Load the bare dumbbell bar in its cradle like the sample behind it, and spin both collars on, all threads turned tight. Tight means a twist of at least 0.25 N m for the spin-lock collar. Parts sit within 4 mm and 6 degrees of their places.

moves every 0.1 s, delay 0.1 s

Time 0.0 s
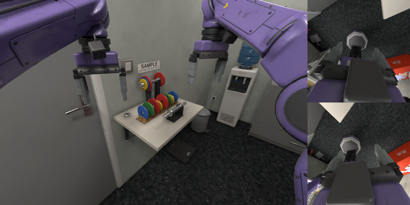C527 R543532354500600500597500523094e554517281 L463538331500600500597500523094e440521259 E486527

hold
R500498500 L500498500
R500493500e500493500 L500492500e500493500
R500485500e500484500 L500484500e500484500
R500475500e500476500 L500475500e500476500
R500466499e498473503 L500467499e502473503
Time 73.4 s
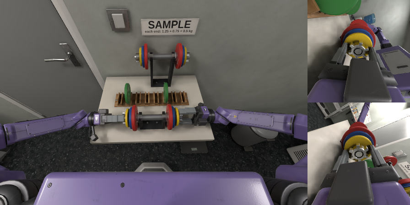C557 R526630315400500498500400504068e624574270 L464630313600500502501404471068e367575264 E500557

R501499500584500502500 L500500501416500498500
R501499499585500503500 L500500500415500498500
R500499499585500503500 L500500500415500497500
R500500500585500503500 L499500500415500497500e503491509
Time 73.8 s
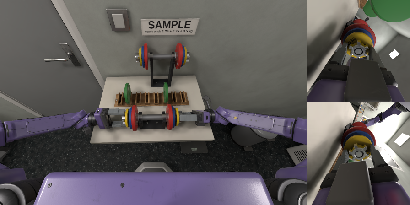C557 R526630315400500498502433426068e625578267 L464630313600500502499416554068e368572267 E500557

R500500500585500502500 L500500500415500497500
R500500500585500502500 L500500500415500498500
R500500500585500502500 L500500500415500498500
R500500500585500503500 L500500500415500498500
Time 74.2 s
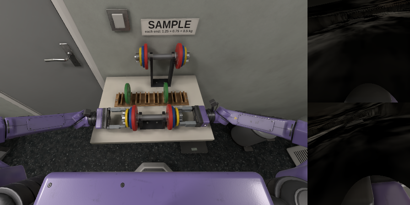C557 R526630315400500498502515401068e626580265 L464630313600500502498489599068e369569270 E500557

R500500500585500503500 L500500500415500498500
R500500500585500503500e502509492 L500500500415500498500
R500500500585500502500 L500500500415500498500
R500500500585500502500 L500500500415500498500
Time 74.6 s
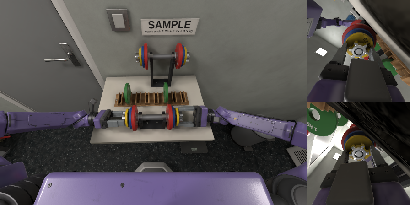C557 R526630314400500498501586449068e626582263 L464630313600500502499570571068e372564275 E500557

R500500500585500502500 L500500500415500498500
R500500500577500502476 L500500500424500498476
R500500500536500501500 L500500500465500499500
R500500500487500500500 L500500500513500500500
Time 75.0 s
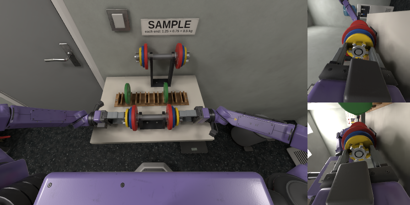C557 R526630315400500498499595532058e626583262 L464630313600500502500600494058e376560280 E500557

R500500500446500499500 L501499500554500501500
R499500500425500498500 L501499500575500502500
R499500500418500498500 L501499500582500502500
R499500500416500498500e499496504 L501499500584500502500
